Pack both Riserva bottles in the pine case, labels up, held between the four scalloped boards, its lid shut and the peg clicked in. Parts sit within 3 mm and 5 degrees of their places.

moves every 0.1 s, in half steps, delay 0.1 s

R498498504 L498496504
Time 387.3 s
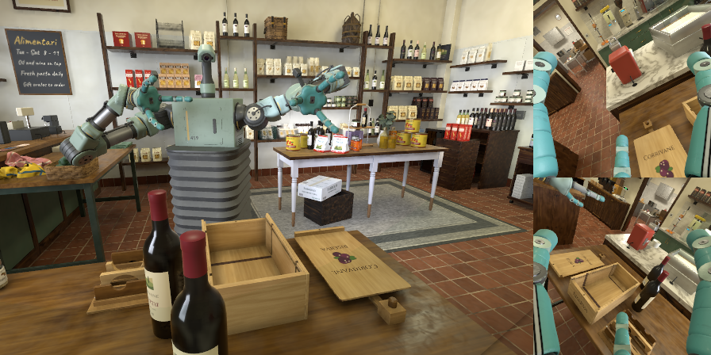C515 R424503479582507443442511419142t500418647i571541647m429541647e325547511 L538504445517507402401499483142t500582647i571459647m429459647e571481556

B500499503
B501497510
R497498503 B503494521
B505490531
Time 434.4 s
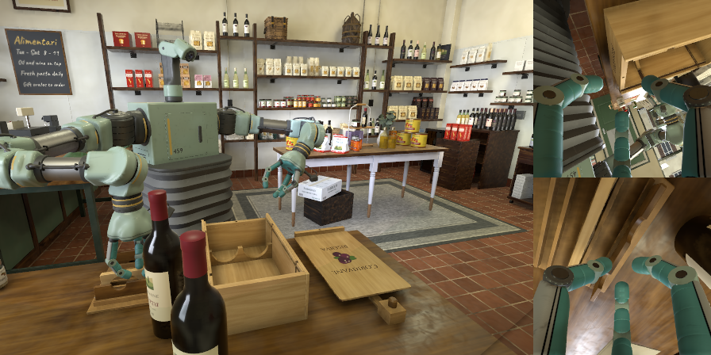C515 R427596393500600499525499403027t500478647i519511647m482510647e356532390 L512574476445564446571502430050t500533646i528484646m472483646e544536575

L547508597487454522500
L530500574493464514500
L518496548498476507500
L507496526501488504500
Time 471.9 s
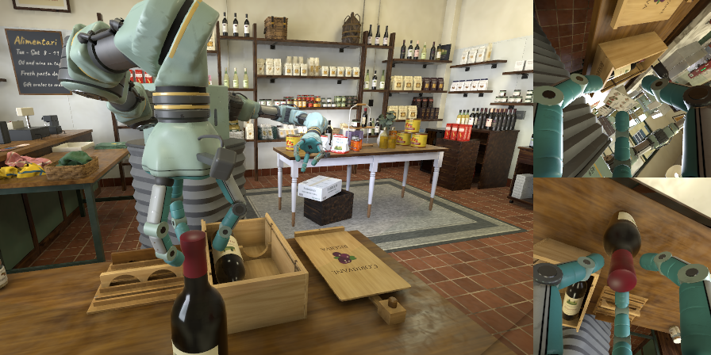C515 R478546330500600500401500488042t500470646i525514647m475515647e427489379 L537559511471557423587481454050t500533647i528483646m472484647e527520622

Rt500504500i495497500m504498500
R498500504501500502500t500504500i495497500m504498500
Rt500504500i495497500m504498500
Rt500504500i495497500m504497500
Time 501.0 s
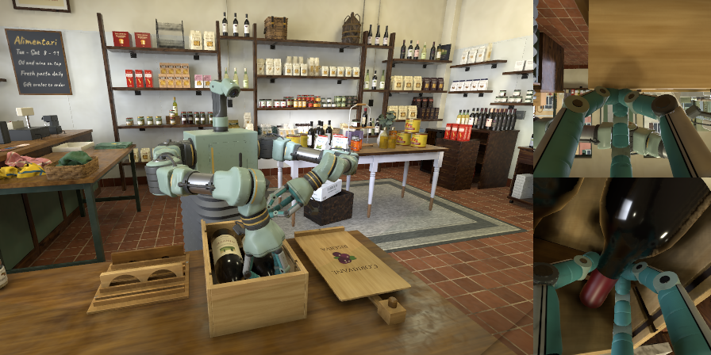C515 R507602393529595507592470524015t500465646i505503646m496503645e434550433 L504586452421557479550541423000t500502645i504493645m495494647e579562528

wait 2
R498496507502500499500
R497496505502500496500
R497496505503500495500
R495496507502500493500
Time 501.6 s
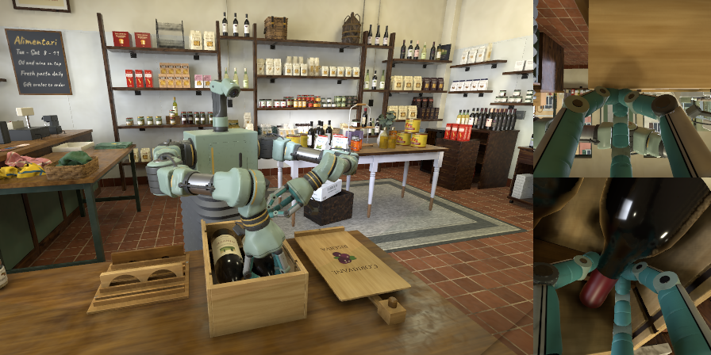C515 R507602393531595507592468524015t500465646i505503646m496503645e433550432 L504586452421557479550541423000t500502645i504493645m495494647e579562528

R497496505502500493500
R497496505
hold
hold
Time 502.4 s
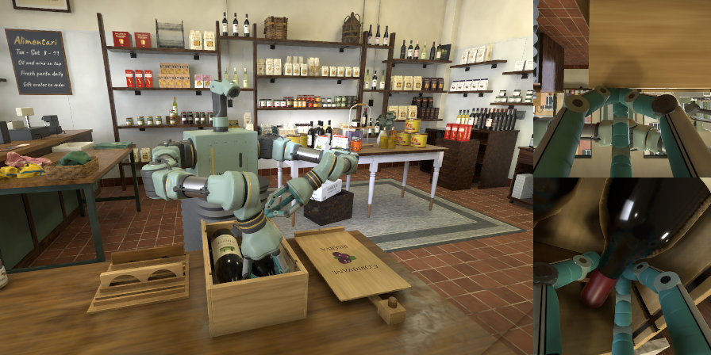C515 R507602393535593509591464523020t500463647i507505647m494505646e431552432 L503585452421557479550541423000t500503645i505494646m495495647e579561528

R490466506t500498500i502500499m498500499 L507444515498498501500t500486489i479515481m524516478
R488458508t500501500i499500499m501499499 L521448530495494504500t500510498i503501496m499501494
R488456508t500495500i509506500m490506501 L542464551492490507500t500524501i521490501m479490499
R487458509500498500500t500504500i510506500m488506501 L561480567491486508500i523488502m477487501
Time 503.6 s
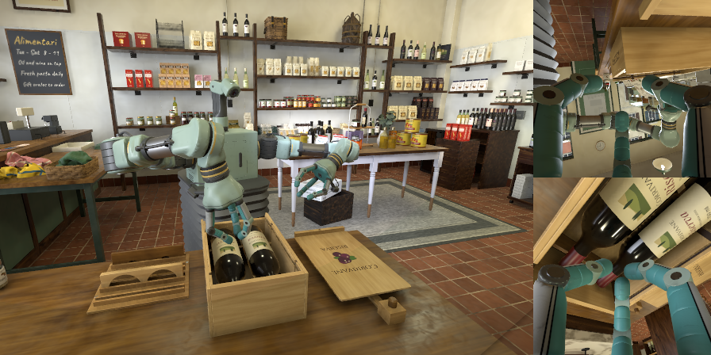C515 R476575405522597509577478559013t500482644i511506643m489506643e404534431 L537578488432554450570529435050t500533646i529484647m472484647e591559582

R421464529495468510500t500499502 L550504557498490489500
R445474519497478508500t500497502 L533502538499494490500
R471486509498488504500 L516500521
hold
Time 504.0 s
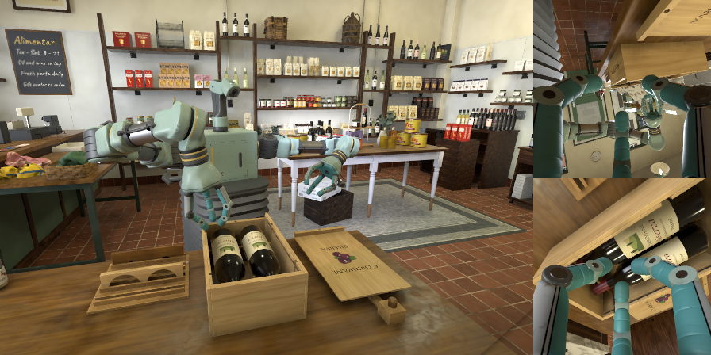C515 R467571408517598509570482569026t500478646i518510646m482510646e396529433 L543579494437557447574524437050t500533646i529484647m472484647e590557594

hold
hold
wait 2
B501502497
B506508487
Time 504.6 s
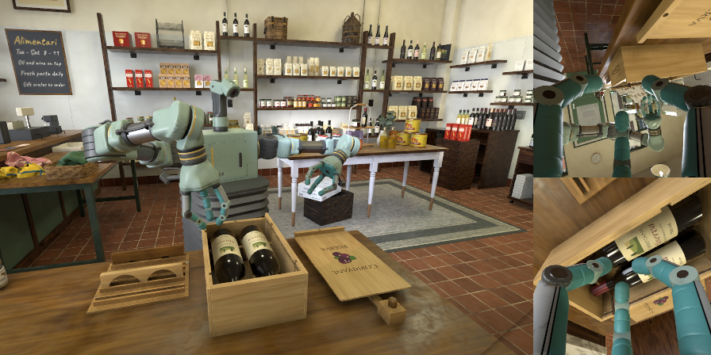C515 R467571408516598509570482569027t500478646i518511646m482511646e395529433 L543579494437557447574524437050t500533646i529484647m472484647e590557594

B513517472
B520525457
R508500501 B525532446
B530537437
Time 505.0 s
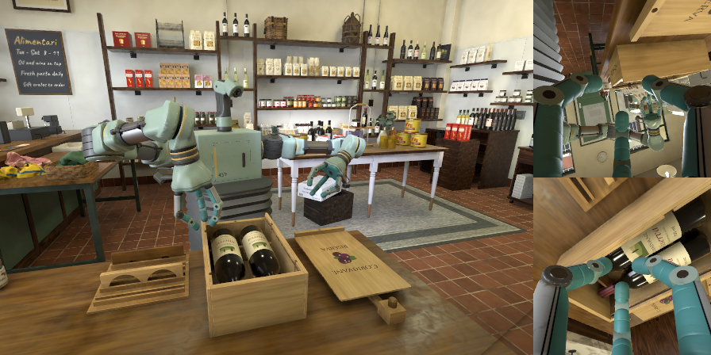C515 R462571404518598507578482561027t500478646i518511646m482511646e394529438 L547579481431557455566524429050t500533646i529484647m472484647e606557575

B533541430
B535542426
B534542427
B533540430
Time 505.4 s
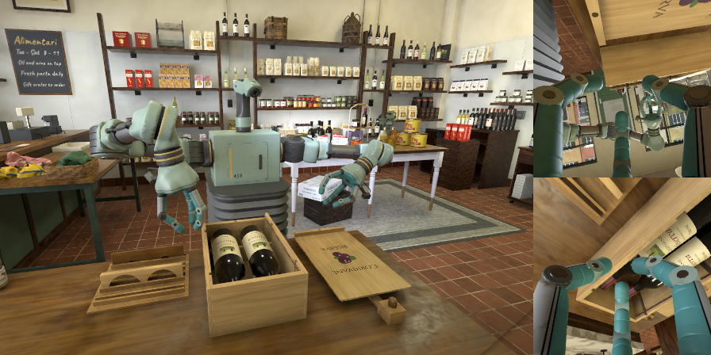C515 R453571401518598503588482545027t500478646i518511646m482511646e392529448 L552579461424557469552524418050t500533646i529484647m472484647e629557537

B530537436
B526531445
B520525457
B513517471
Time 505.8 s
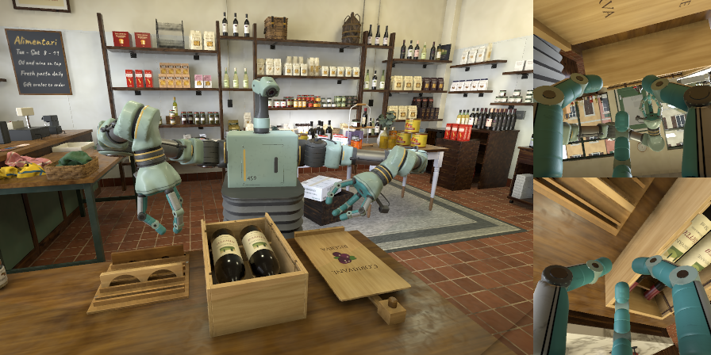C515 R445571399518598500594482529027t500478646i518511646m482511646e392529456 L552579440420557483536524410050t500533646i529484647m472484647e640557504

B506508486
hold
hold
hold
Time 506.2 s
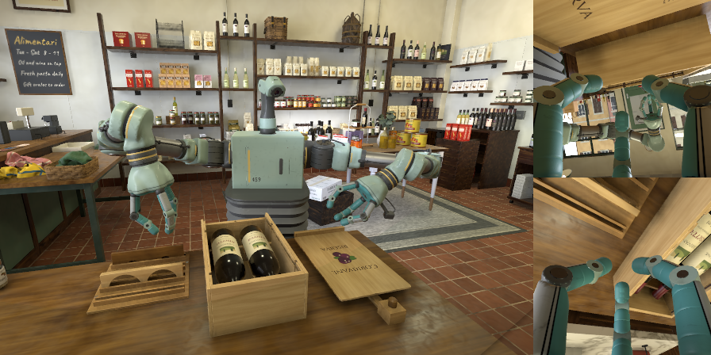C515 R442571400519598499595482525027t500478646i518511646m482511646e392529457 L551579436419557486533524409050t500533646i529484647m472484647e642557499

hold
hold
hold
hold
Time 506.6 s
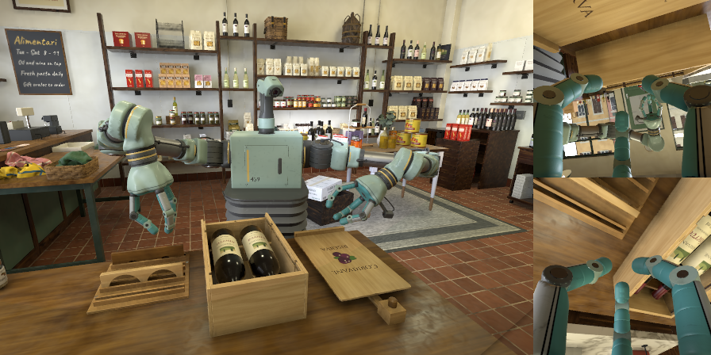C515 R442571399519598499595482525027t500478646i518511646m482511646e393529457 L551579436419557486533524409050t500533646i529484647m472484647e642557499

hold
hold
hold
R492504509500496500500
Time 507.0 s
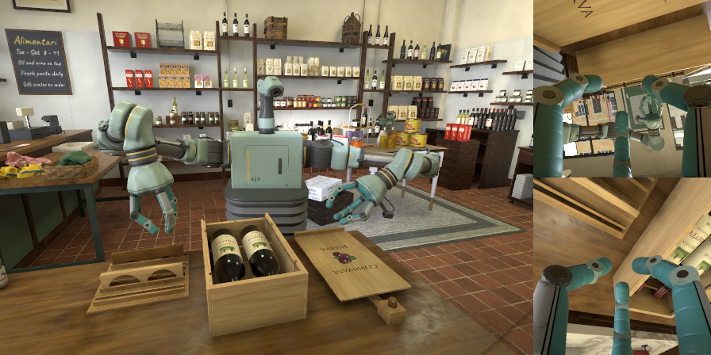C515 R442571399519598499595482525027t500478646i518511646m482511646e392529457 L551579436419557486533524409050t500533646i529484647m472484647e642557499

R485512519500490503500
R469526538500482506500
R457538554498474510500
R443550568496466511500
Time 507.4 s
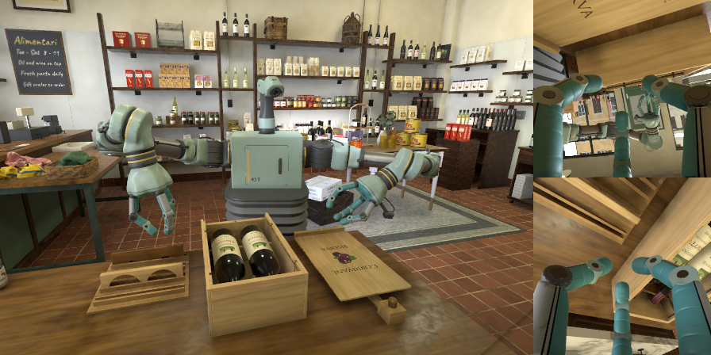C515 R438575404516599501593485534027t500478646i518511646m482511646e388531460 L551579436419557486533524409050t500533646i529484647m472484647e642557499

R435556578496460511500
R431560582496458514500
R432560583496458514500
R436558579496462514500
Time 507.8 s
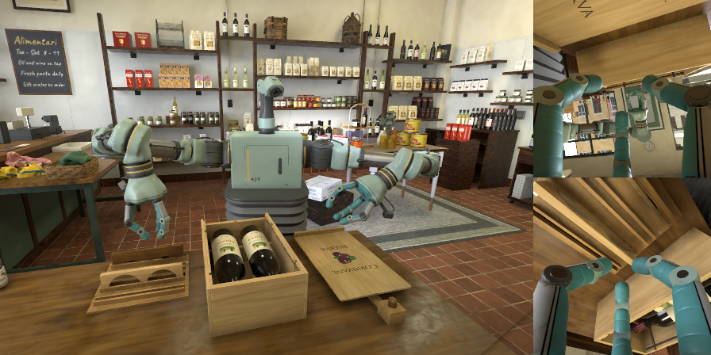C515 R426586418508600501583493555027t500478646i518511646m482511646e376535471 L551579436419557486533524409050t500533646i529484647m472484647e642557499

R443552571496466514500
R457538554496474511500
R471524536498482507500
R486512520
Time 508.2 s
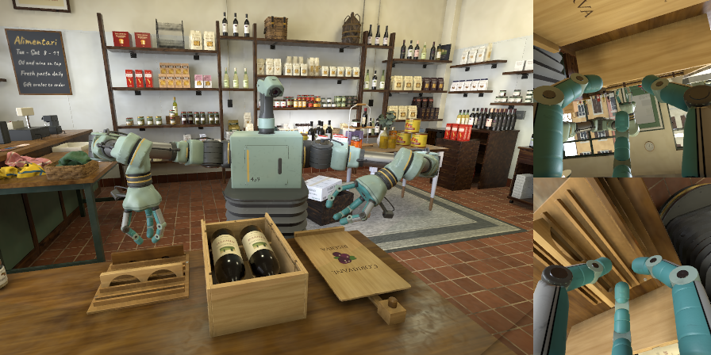C515 R418593427501600499573500568027t500478646i518511646m482511646e369539480 L551579436419557486533524409050t500533646i529484647m472484647e642557499

hold
hold
hold
hold
hold
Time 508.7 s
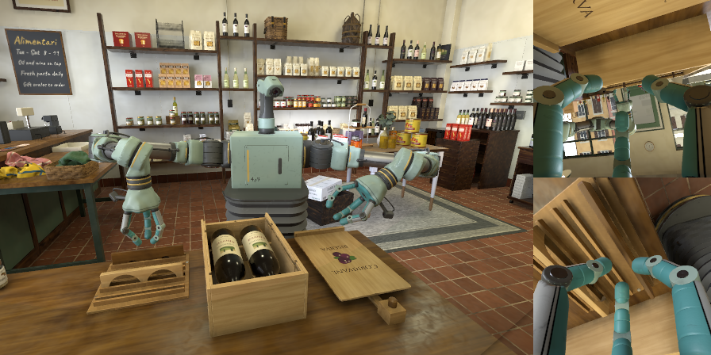C515 R417595429501600500571500570027t500478646i518511646m482511646e368539480 L551579436419557486533524409050t500533646i529484647m472484647e642557499

hold
R500498500
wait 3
R498504501
R498512504
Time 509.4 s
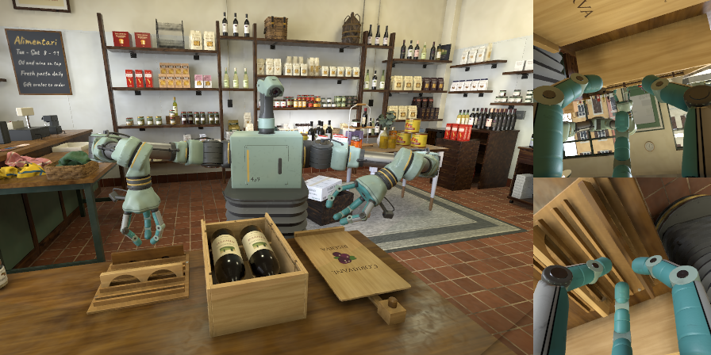C515 R417595429501600500571500570027t500478646i518511646m482511646e369539480 L551579436419557486533524409050t500533646i529484647m472484647e642557499

R498526504
R500538506
R498544504
R498542504500498500500t500504500i497499500m503498500
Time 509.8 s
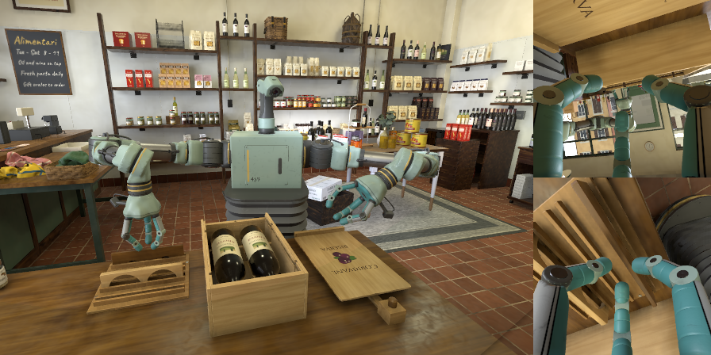C515 R417602429501600500571500570027t500479646i518511646m482510646e368542480 L551579436419557486533524409050t500533646i529484647m472484647e642557499

R500532503t500505500i497498500
R500520503t500505500i497498500m504498500
Rt500505500i497498500m504498500
Rt500505500i497498500m504498500
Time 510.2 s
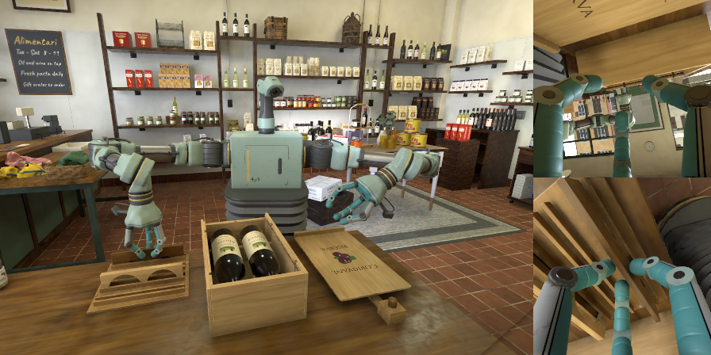C515 R417606429500600500571500571016t500485647i515508646m486508646e368544480 L551579436419557486533524409050t500533646i529484647m472484647e642557499

Rt500505500i496498500m504498500
Rt500505500i496498500m504498500
Rt500503500i501500500m504498500
Rt500499500i501500500m504498500
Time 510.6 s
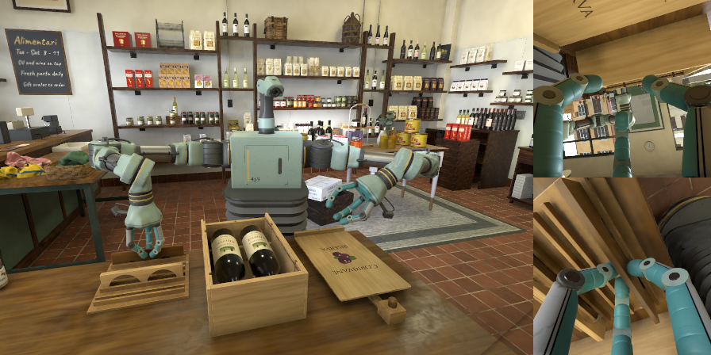C515 R417606429500600500571500571009t500489647i513508647m490506647e368544480 L551579436419557486533524409050t500533646i529484647m472484647e642557499

Rm504497500
Rm505497500
R500490503m503499500
R500480503t500506497i492496496m507497495
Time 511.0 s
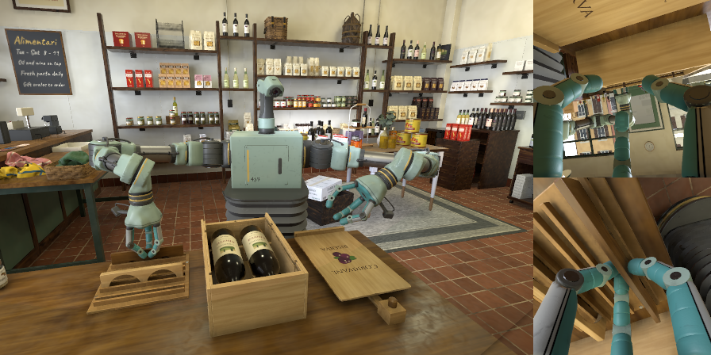C515 R417605429500600500571500571008t500488647i515508647m493503647e368544480 L551579436419557486533524409050t500533646i529484647m472484647e642557499

R500454500t500512494i485492492m513493490
R505432496t500515492i480489488m518491487
R515410484497500500500
R529400472494498500500
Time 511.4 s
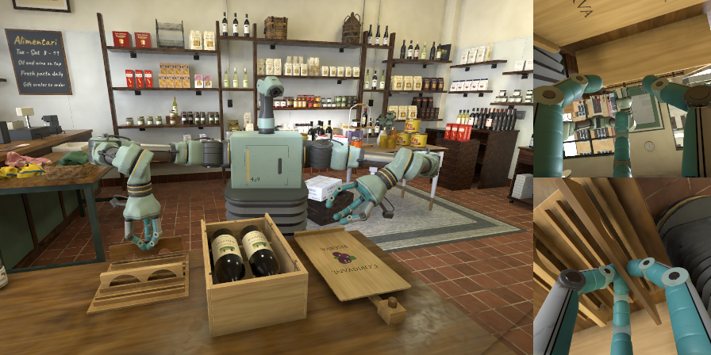C515 R418593427501600499571500571002t500492645i513506646m495502645e369540480 L551579436419557486533524409050t500533646i529484647m472484647e642557499

R548402455490496498500
R564410442487494498500
R581424435486494496500e561452439
R591436434486494496500
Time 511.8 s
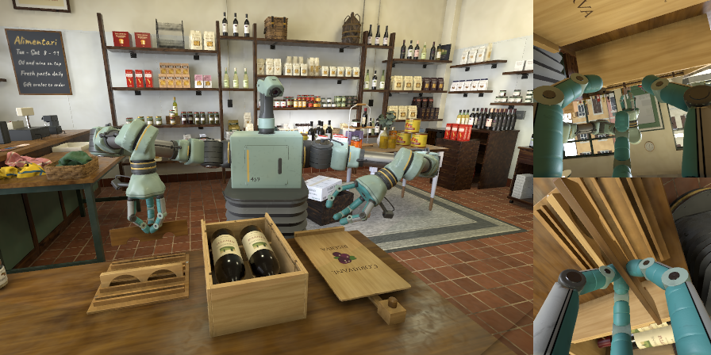C515 R428580418502600493569504573002t500492645i513506646m495502645e377531471 L551579436419557486533524409050t500533646i529484647m472484647e642557499

R602450438485496495500
R610464441485496495500
R618478447485498495500
R623488449485500495500
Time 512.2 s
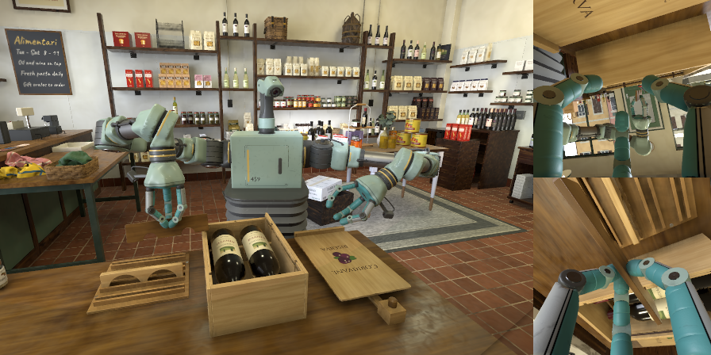C515 R447573407505599485567508574002t500492645i513506646m495502645e390527460 L551579436419557486533524409050t500533646i529484647m472484647e642557499

R624496453485502495500
R624502453485502495500
R624504453485504495500
R622504452488504495500
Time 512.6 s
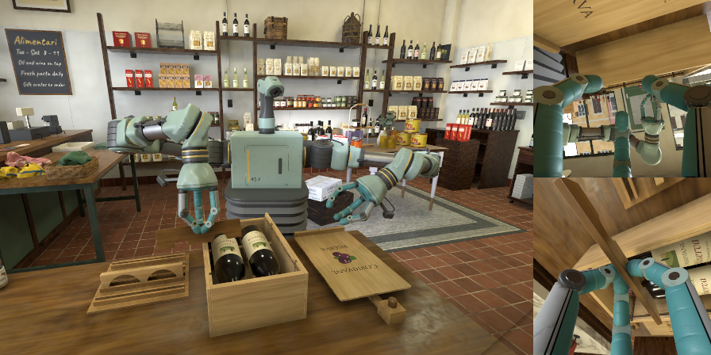C515 R468573398507597476568513572002t500492645i513506646m495502645e405527449 L551579436419557486533524409050t500533646i529484647m472484647e642557499

R620504451488506495500
R612506452489506496500
R594512458489504496500
R572516467490502498500
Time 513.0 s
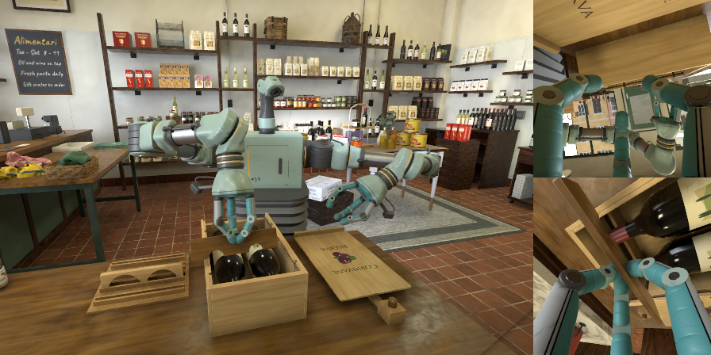C515 R489575389508595470571516569002t500492645i513506646m495502645e423528442 L551579436419557486533524409050t500533646i529484647m472484647e642557499

R541518480493502498500
R519514491
R504508499
hold
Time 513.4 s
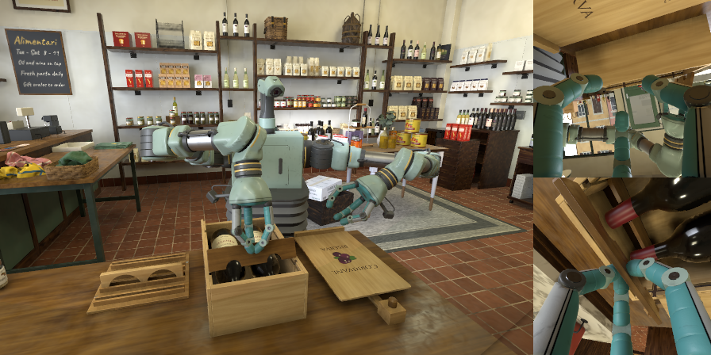C515 R495578386508594467572517567002t500492645i513506646m495502645e428530440 L551579436419557486533524409050t500533646i529484647m472484647e642557499

hold
hold
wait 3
R495498504
hold
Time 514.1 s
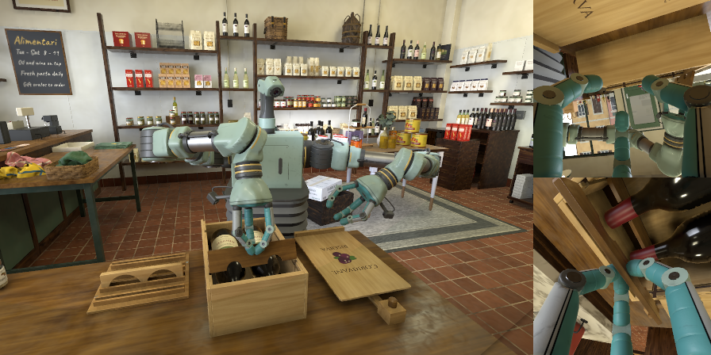C515 R494578386508594467572517568002t500492645i513506646m495502645e428530440 L551579436419557486533524409050t500533646i529484647m472484647e642557499

hold
hold
R501500502504502502500
R503504500508504503500
R504506502508504503500
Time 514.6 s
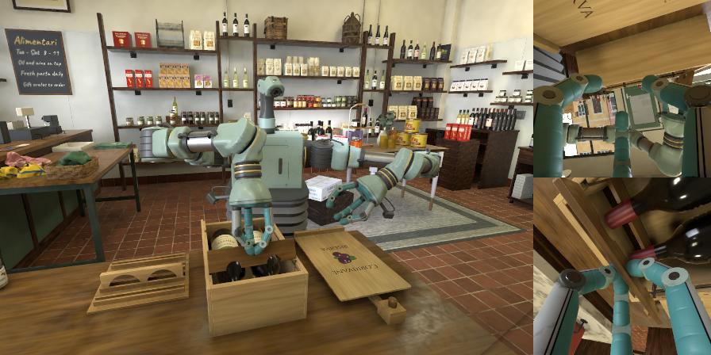C515 R495579386507595469572517567002t500492645i513506646m495502645e430530440 L551579436419557486533524409050t500533646i529484647m472484647e642557499

R500504503
R497502505503502500500
R495502507506500500500
R498500501518500505500
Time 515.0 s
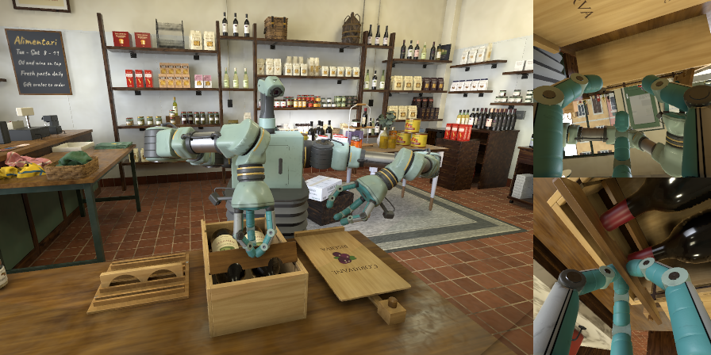C515 R495580386506596471573515567002t500492645i513506646m495502645e431530439 L551579436419557486533524409050t500533646i529484647m472484647e642557499

R502500493532500509500
R504498486539500511500
R502502485539500511500
R502504487533500508500
